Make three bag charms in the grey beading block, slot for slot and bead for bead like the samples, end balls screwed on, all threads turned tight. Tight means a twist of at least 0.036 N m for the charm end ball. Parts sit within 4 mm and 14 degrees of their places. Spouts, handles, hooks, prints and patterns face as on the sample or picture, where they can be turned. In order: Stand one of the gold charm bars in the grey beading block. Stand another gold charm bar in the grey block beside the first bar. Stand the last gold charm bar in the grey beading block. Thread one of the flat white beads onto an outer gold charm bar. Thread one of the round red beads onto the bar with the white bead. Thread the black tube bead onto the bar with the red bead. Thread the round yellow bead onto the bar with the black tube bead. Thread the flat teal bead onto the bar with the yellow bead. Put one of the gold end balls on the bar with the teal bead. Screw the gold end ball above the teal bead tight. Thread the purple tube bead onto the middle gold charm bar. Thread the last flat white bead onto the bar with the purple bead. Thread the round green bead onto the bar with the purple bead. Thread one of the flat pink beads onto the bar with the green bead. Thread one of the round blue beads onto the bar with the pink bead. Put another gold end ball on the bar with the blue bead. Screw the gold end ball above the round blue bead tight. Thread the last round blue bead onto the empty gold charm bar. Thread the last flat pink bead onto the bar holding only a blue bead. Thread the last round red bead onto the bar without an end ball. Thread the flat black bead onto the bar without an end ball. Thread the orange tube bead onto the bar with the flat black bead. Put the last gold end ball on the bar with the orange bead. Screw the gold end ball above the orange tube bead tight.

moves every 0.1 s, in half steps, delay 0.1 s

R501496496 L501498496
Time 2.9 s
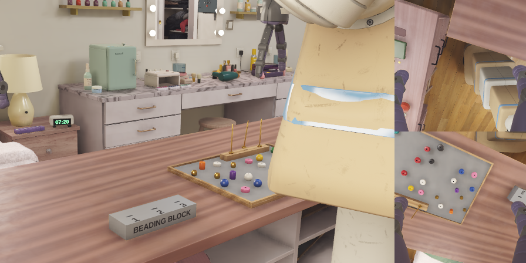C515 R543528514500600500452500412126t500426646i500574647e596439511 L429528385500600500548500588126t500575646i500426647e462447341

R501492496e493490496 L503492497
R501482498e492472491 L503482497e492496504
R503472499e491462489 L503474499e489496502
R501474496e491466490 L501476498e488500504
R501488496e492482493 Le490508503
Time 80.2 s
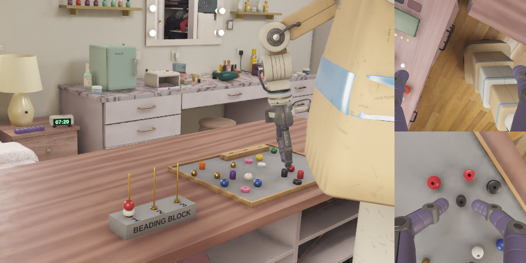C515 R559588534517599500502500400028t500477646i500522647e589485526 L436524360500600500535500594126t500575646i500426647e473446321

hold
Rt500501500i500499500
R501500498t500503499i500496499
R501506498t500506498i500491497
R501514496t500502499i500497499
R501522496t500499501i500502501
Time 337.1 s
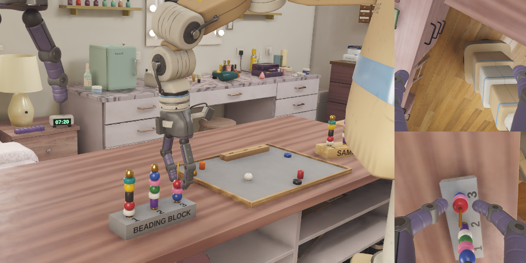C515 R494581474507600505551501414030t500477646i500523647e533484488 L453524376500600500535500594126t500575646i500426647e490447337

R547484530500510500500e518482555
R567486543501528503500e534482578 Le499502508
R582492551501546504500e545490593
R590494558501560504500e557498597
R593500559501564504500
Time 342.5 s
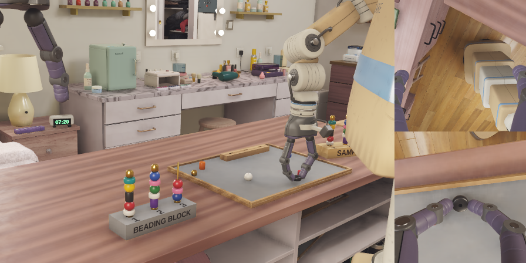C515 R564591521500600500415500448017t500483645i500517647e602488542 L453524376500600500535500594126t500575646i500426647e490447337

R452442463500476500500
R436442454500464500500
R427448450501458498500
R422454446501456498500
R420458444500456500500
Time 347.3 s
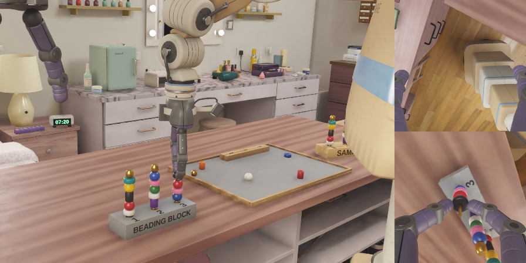C515 R494577474500600500520500402017t500483645i500517647e536480496 L453524376500600500535500594126t500575646i500426647e490447337

R504502501
hold
hold
hold
Rt500501500i500498499
Rt500501500i500499500
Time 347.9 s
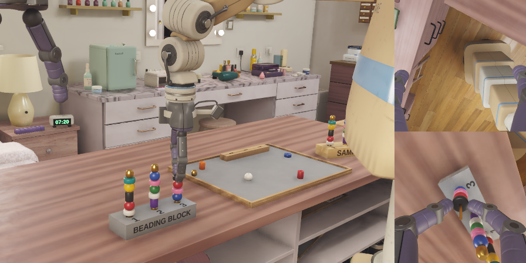C515 R494578474500600500520500402017t500483645i500517647e536480496 L453524376500600500535500594126t500575646i500426647e490447337

Rt500498500i500502500
Rt500496500i500505500
Rt500495500i500505500
hold
hold
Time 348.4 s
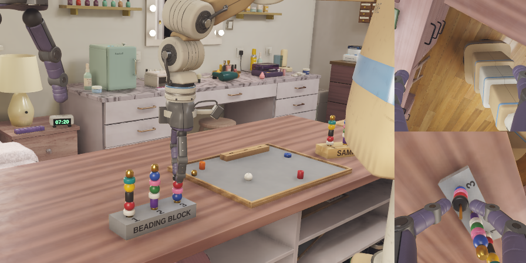C515 R494578474500600500519500402026t500479646i500521647e536480496 L453524376500600500535500594126t500575646i500426647e490447337

Rt500499500i500501500
R508496501t500499500i500501500
R516492504
R525488513500504500500
R534486525500508500500
R537486534500520500500
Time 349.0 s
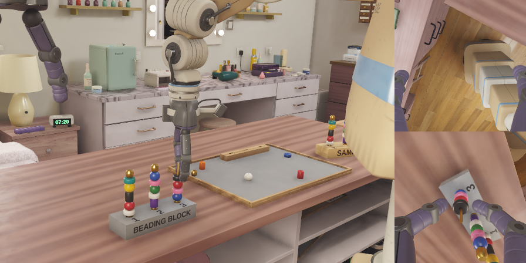C515 R497576476500600500518500402029t500477646i500523647e539478501 L453524376500600500535500594126t500575646i500426647e490447337

R532490541500536500500
R525494547497550501500
R522496552497560501500e528506540
R518498557497568501500e528504540
R515500559498570499500
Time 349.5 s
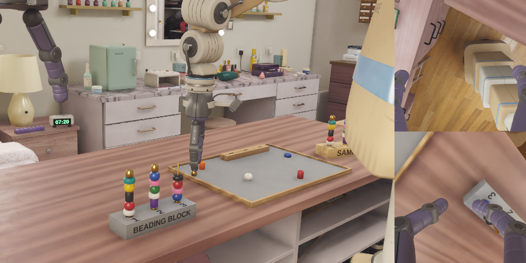C515 R503575488499600499476499403029t500477646i500523647e546479514 L453524376500600500535500594126t500575646i500426647e490447337

R514500560496570499500
R512502562496572501500
R509502563497572501500
R507504562498570499500
R506504561496570499500
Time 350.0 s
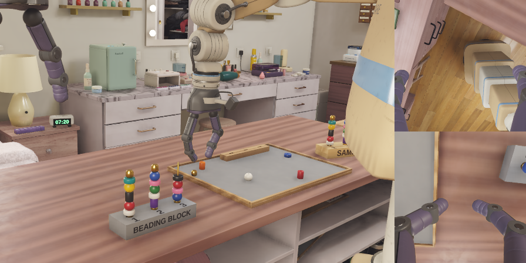C515 R506576503497600497426496433029t500477646i500523647e553482522 L453524376500600500535500594126t500575646i500426647e490447337

R506504561496570499500
R506504561496572499500
R504506559496570499500e507510505
R506508560496570499500
R505506557496568499500
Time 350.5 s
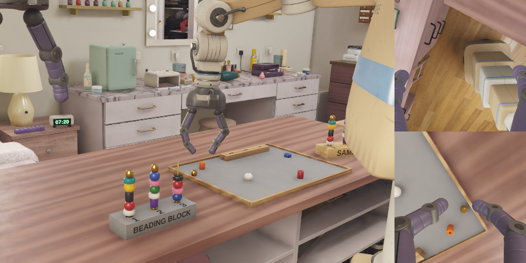C515 R507578522497600495400497500029t500477646i500523647e559486526 L453524376500600500535500594126t500575646i500426647e490447337

R506508555496566499500
R505510551496562499500
R505512546498554499500
R504514542498544499500
R504516536498530499500
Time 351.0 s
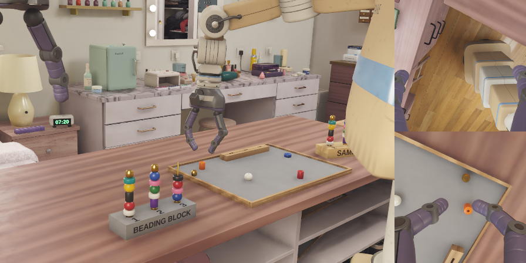C515 R507581535495600493414499550029t500477646i500523647e559490526 L453524376500600500535500594126t500575646i500426647e490447337

R504522531500516500500
R503522522502506501500
R503514510
R504506501
hold
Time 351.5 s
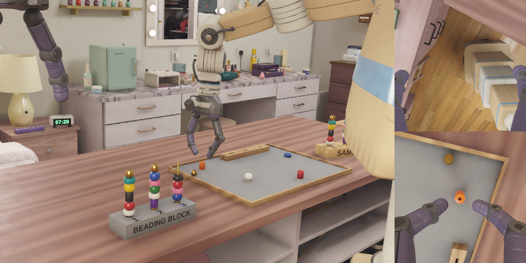C515 R507587543495600493422500563029t500477646i500523647e554495521 L453524376500600500535500594126t500575646i500426647e490447337

R506498496
hold
hold
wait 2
R505494491
R506494489
